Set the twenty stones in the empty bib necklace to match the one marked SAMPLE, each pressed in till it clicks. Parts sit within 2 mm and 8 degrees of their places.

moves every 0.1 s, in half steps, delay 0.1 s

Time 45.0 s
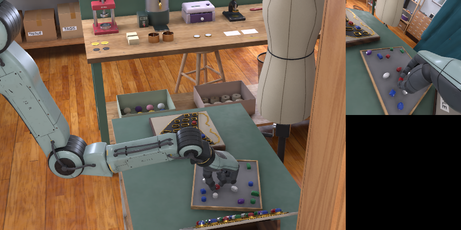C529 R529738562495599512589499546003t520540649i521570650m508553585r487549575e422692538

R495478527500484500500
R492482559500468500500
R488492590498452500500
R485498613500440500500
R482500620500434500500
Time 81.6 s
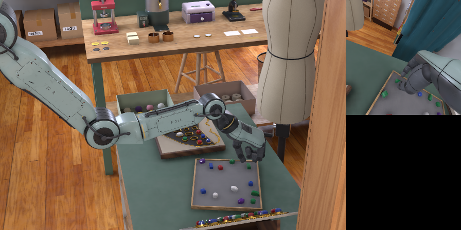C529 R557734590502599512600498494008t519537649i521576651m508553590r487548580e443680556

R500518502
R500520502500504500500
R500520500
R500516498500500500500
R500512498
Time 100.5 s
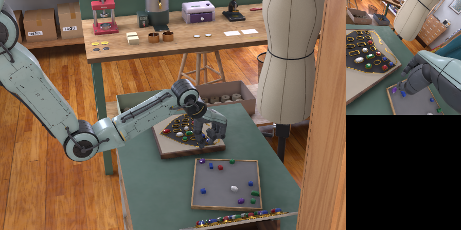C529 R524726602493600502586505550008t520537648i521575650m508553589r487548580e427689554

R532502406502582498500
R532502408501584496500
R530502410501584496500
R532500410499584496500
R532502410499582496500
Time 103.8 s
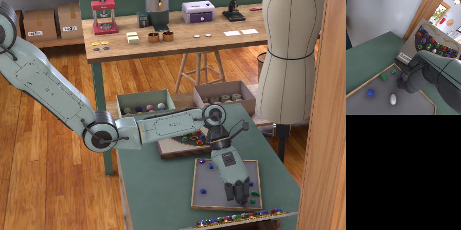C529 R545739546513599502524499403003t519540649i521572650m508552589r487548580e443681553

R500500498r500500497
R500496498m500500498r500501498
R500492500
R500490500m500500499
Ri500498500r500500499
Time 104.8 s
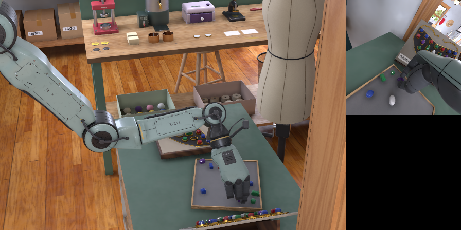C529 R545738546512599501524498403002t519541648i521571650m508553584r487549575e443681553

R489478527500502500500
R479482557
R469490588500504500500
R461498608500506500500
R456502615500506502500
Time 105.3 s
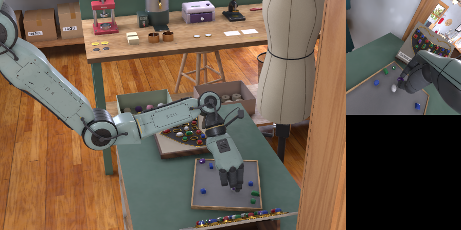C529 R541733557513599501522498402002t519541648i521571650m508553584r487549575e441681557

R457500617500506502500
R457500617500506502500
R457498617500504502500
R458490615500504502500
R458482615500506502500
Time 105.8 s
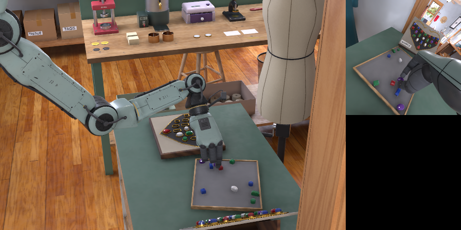C529 R528733589513599500516498401002t519541648i521571650m508553584r487549575e439677572

R458480615502506502500
R458484613502504502500
R461492606500504502500
R466498595500504502500
R475504568502504502500
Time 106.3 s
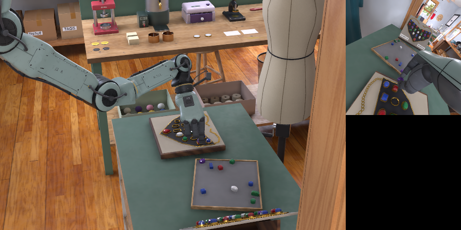C529 R517729620513599499511498401002t519541648i521571650m508553584r487549575e440666591

R484510542
R492508520
hold
hold
hold
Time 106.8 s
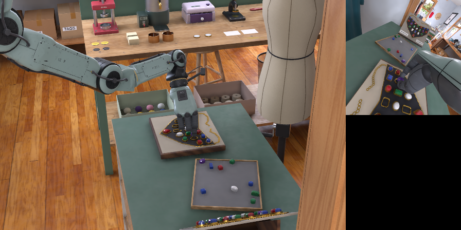C529 R513730631512599499510498400002t519541648i521571650m508553584r487549575e442658599

R502508500
R502516498
R502516498
R502512500
R500506500
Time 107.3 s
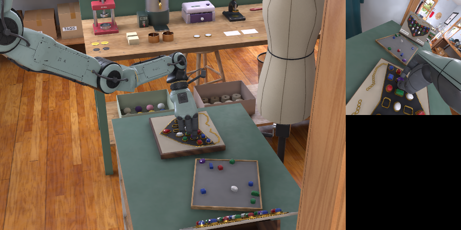C529 R513733631512599500510498400002t519541648i521571650m508553584r487549575e442658599

R500504500
Rt501502500
hold
hold
R500502500498500498500t500501500i500499500
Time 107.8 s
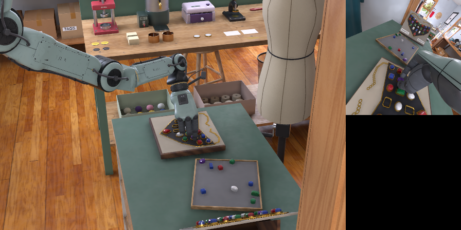C529 R513734631512599500510499400002t520541648i521571650m508553584r487549575e443657600

R500504500t500500499i500501500
R500502500
R500498498t500499500i500501500
R500492498t500499500i500501500
R500488500t500498500i500502500
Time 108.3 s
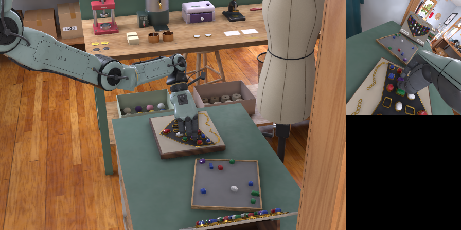C529 R513734631513599499510497401004t519540648i521572650m508553584r487549575e443657600

R500482500t500496500i499505500
R500478502503500504500m500500502r500500503
R499480516513498516500i499504500m500500503r500499504
R500488529522498526500m500499504r500499504
R501500522515498521500m500500503
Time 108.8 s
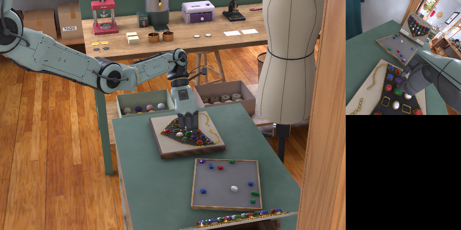C529 R513730632508600503510502401010t519535648i521577650m508553586r487549577e443658599

R502508508r500500501
R498516500r500500501
R498518500m500500501
R498526500
R498532500
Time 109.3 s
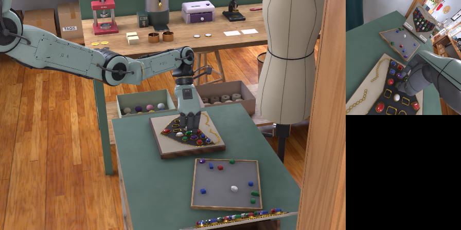C529 R512731635499600509510509401010t519535648i521577650m508552589r487548579e447652600

R498532502
R499532504i499503502
Ri499504502
Ri499505502
R499530504i499505502
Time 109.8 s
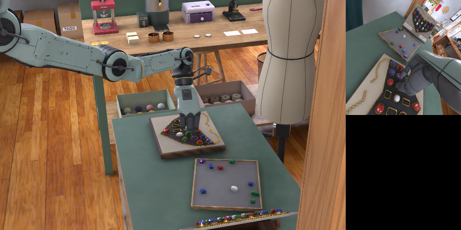C529 R512731635500600508510508401009t519535648i521575649m508552590r487548580e448649601

R499516504i499506502
R498500502
R500484500
R498472502502498502500i499504501
R489474517502490500500i500499499
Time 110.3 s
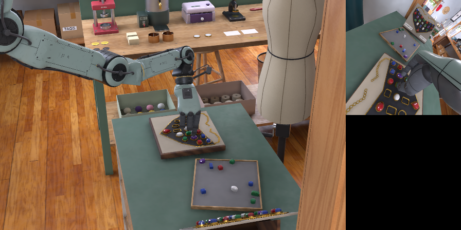C529 R512730636498600509511509401012t519535648i520580651m508552590r487548580e447653600

R479488535502478500500i500497499
R471498555500468500500
R469502568500462500500
R474506552500470500500
R484510530500482500500
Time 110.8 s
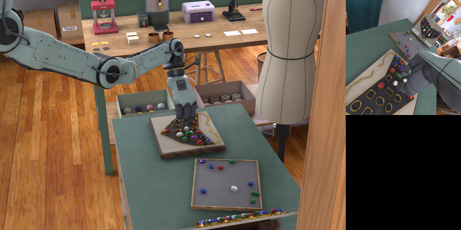C529 R506726647496600509533510406011t519535648i520578650m508552590r487548580e440656603

R494512511
R500512502
R500514500
R500514500
R500516500
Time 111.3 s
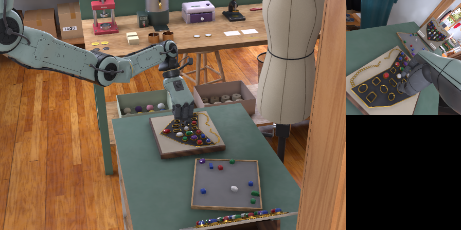C529 R504730651495600509540510409011t519535648i520578650m508552590r487548580e439655605

R500518500
R500526500
R500536502i500501500
hold
R499536506
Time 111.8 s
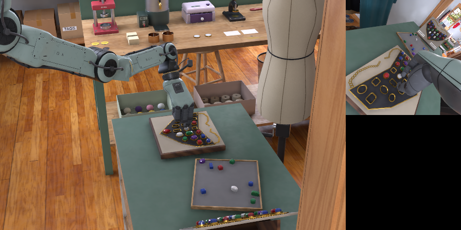C529 R504731650497600508540509409010t519535648i521575649m508552590r487548580e440652607

R499534506i499504502
hold
Ri499505502
R499532506t500501501i499504502
R499518504t500501500i499503501
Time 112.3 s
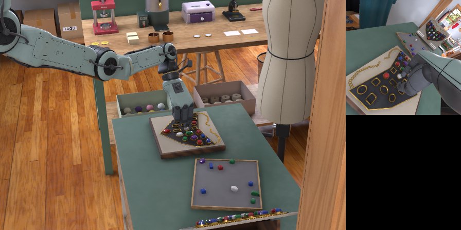C529 R504731650498600507540508409010t519535648i521576649m508552590r487548580e440651607

R499502504t501509498i501494499m500500498r500500499
R500486502t502519494i503483495m500499496r500500496
R504472497502498502500t502522493i504478493
R519472472502492498500t501513496i502487496m500500496r500500496
R535486444501486496500t499487504i498512504m500500503r500500503
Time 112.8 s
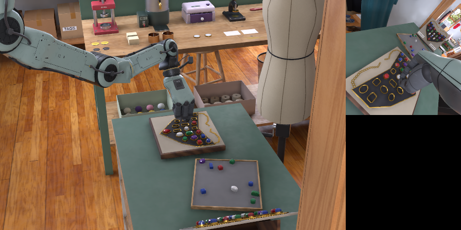C529 R505727650496600508542509409000t521550645i523564646m508552586r487548576e438656605

R557498419499482494500m500500503
R574502403498478492500m500500503
R578504394498474490500m500501502
R576502392498474490500
R574504393498474488500
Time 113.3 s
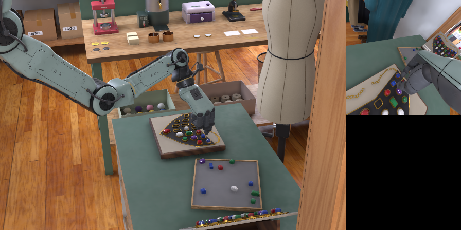C529 R523726626501600507560505420008t520537649i521576650m508552589r487548579e438671587

R574510395500476488500
R568520404500478490500
R561528418500480490500
R543532442500486492500
R525528464501492494500
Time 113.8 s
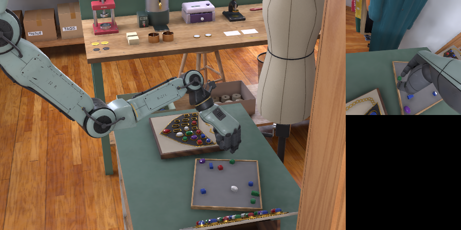C529 R542731600507599508575500434009t520536649i521576650m508553590r487548579e438679570

R511516483
R501506496500498498500
hold
hold
R502508500500508500500
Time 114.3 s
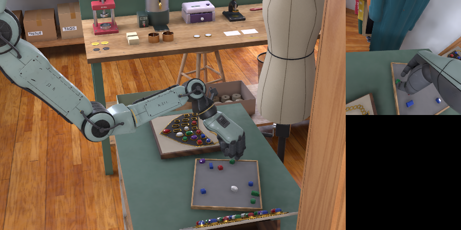C529 R544734597509599508577498437009t520536649i521576650m508553590r487548579e437681566

R504516499500512500500
R504518501500508500500
R502516502
R505508497
R509502492
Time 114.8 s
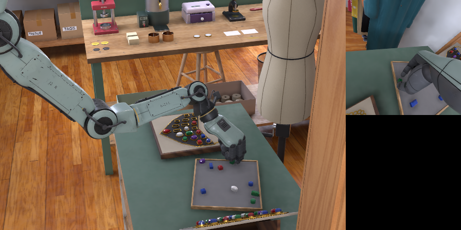C529 R545738597509599508573499432009t520536649i521576650m508553590r487548579e439679568

R510500490
R510502490
R511500492
R509500492
R502502498
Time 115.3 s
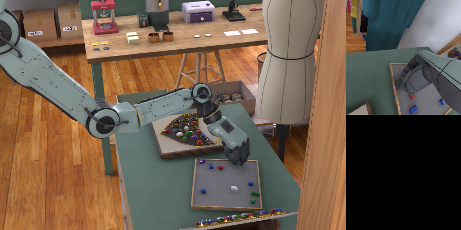C529 R548738595509599508573499432009t520536649i521576650m508553590r487548579e441678567

R496504503
R496508503
R498510502
hold
R500504500
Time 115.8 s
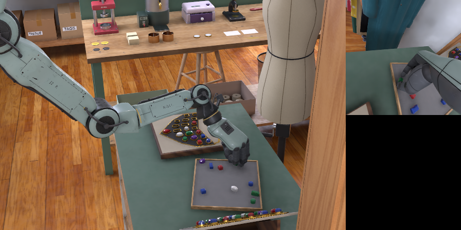C529 R548739595509599508574498432008t519537649i521576650m508553590r487548579e441678567

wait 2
Rt500504500i500496500
Rt500502499i500497499m500500499
R500504498t500504499i500496499m500500497r500500498
Rt501504499i501497499m500500496r500501497
Ri500498500m500500496r500500497
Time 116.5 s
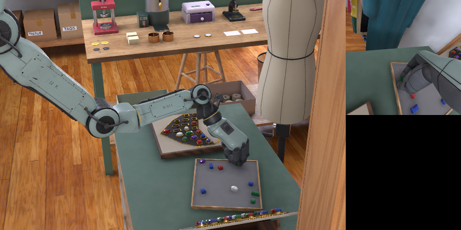C529 R547739595509599508574499432004t519539648i521572650m508553588r487548578e441678567

Rr500501498
R500502500m500500498r500500498
R500498500t500502500
R500494498
R500490500
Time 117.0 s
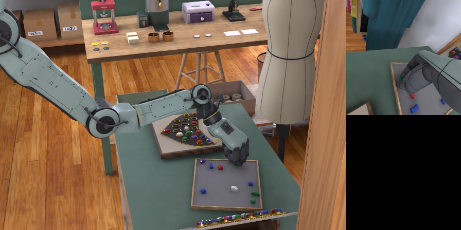C529 R547739595509599508574499432003t520540648i521571650m508553585r487549575e441678567

R500492500t500502499i500498499
hold
hold
hold
Ri500498500
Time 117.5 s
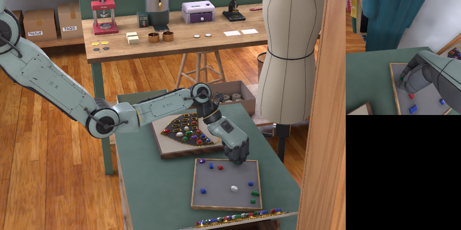C529 R547738595509599508573499432003t520540648i521571649m508553584r487549575e441678567

R500492500
R500482500
R493478507500490500500
R486482523500470500500
R477484537500450500500
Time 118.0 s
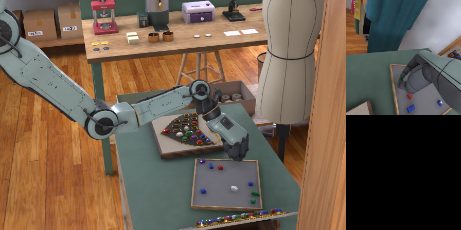C529 R547734596509599509578499437003t520540648i521571650m508553584r487549575e440679567

R471484549500436500500
R468484554500430500500
R470484553502430500500
R470486553502430500500
R470490553502430502500
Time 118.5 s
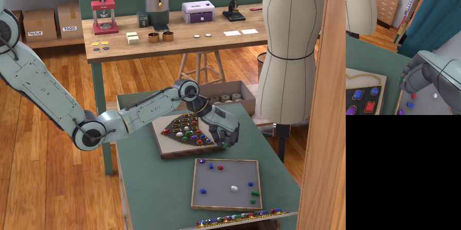C529 R538730610503599511600498494003t520540648i521571650m508553584r487549575e431685562

R471494555502430502500
R471496555502430502500
R471498555502430502500
R471500555502428502500
R469500557502428502500
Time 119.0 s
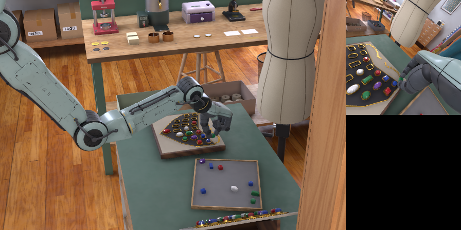C529 R529729625494599510582499557003t520540648i521571650m508553584r487549575e433685561

R467500560502426502500
R466500562502422502500
R466498562502422502500
R467498558500428502500
R472500551500438502500
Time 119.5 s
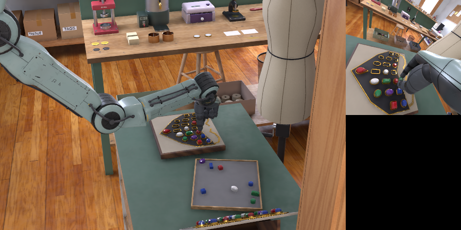C529 R520729641489599504524499597003t520540648i521571650m508553584r487549575e446675568

R477506537500454502500
R484508524500470502500
R492504510502486502500
R498500502
R500500500500500500500
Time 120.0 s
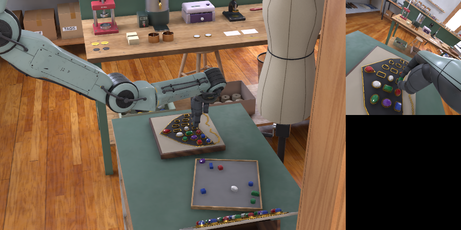C529 R516731648488599501493498600003t520540648i521571650m508553584r487549575e455662577

hold
hold
R500508502500502500500
R500516502500504500500
R500516502
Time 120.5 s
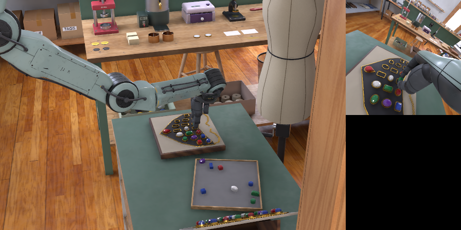C529 R516732649488599500494499600003t520540648i521571650m508553584r487549575e456662577

R500510502
R500506500
R500504500
hold
hold
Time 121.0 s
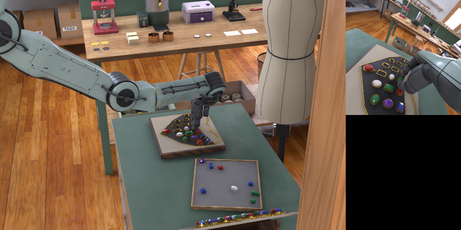C529 R516734649488599501495499600002t520540648i521571650m508553584r487549575e456662577

R500502500
Rt500501500i500499500
Rt500499500i500501500
R500500500
R500494500t500499500i500502500
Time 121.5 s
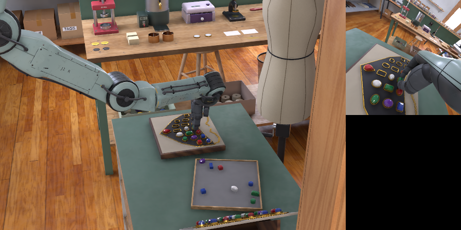C529 R516734649488599501495499600003t519540648i521571650m508553584r487549575e456662577

R500488500t500499500
R500482500t500496500i499505500m500500501r500500501
R500478498498500498500i499505500m500500503r500500503
R499482486490498490500r500500504
R498488472481498477500m500500503
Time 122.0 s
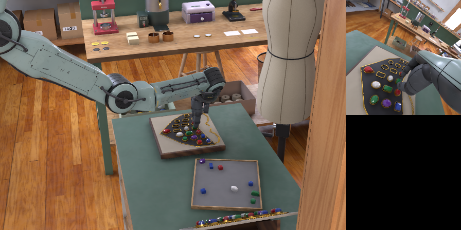C529 R516730648490599499494500600009t519536648i521576650m508553586r487549577e455663577

R497496474483498479500t500499501i500501500r500500502
R498506488m500500502
R502514498498500498500
R504518499
R502520500
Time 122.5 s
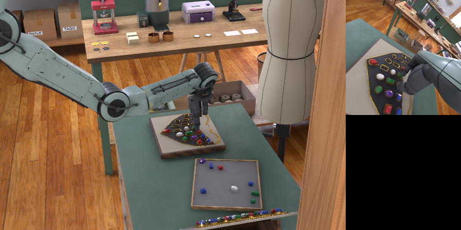C529 R516731644501600490494510599011t519535649i521576650m508553589r487549579e449669575

R500530498i499502501
R499532496i499504501
hold
Ri498507502
hold
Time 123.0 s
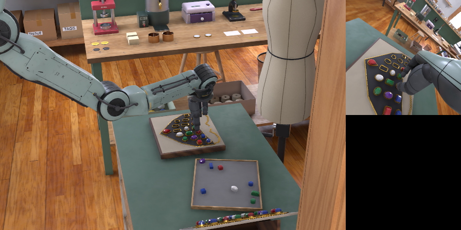C529 R516731645502600492494508600009t519535649i521573648m508553589r487549579e449668576

R500530492i498509503
Ri498510503
Ri498510503
R501522494t500502500i499505502
R501506494t501506499i500499500m500500499
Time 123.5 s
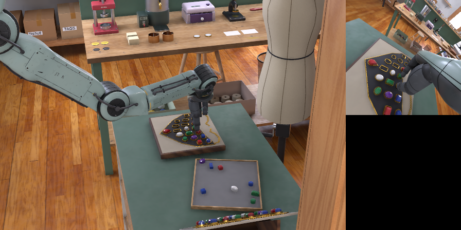C529 R516731644501600492494508600010t519534649i521574649m508553589r487549579e449668575

R501492496t500502500i499502501m499500500
R502476498i500501500
R505468485498504500500i500501500
R511480457500512502500t500499500
R523494424503522504500
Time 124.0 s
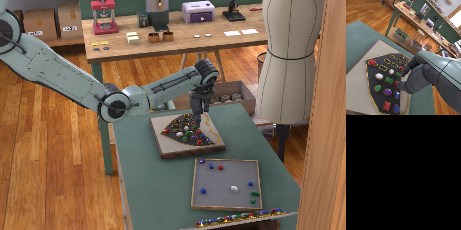C529 R517726641501600490496510599008t519537649i521576650m507553589r487549579e449670575

R532502399503528504500
R538502388505532505500
R535502384505534505500
R535500384505534503500
R534500387505532503500
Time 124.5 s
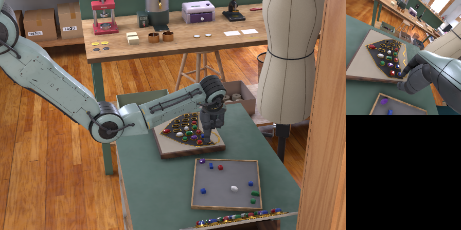C529 R526726613495600496525505597009t519537649i521576650m507553589r487549579e446677559

R536502386505532503500
R535504384505532503500
R535506384505532503500
R536506386505532503500
R533514393504530501500
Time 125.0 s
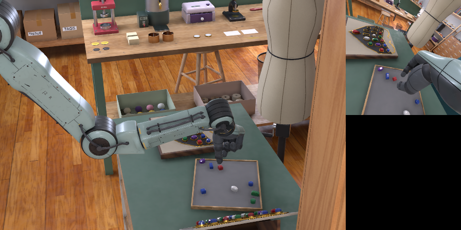C529 R536727581492600504553501585009t519537649i521576650m507553589r487549579e444681545

R529524404504528501500
R522530426502522500500
R514528450502514500500
R507522474500508500500
R504508491
